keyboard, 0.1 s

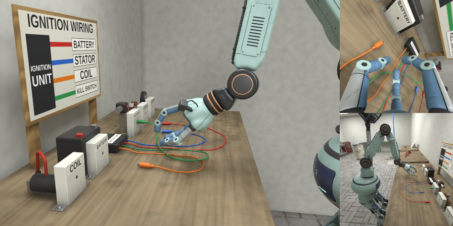R -15 240 744, -78 59 20, -8 -40 91, 30, tips 0 -23 146, 20 12 146, -20 12 147. Base. Camera 317, 0 23 97, 100 0 0

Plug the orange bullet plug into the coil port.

> d1 f7 s16 l1
